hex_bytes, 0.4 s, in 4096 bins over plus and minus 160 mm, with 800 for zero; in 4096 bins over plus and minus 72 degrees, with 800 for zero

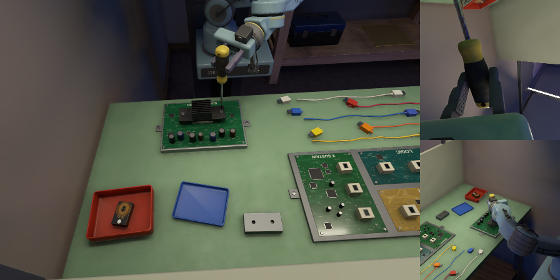R 32 369 504, -57 25 -78, 81 2 -58, 30. Camera 570, -2 79 61, 100 3 0

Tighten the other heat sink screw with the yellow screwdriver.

8407F680479A7FF7E6FE7
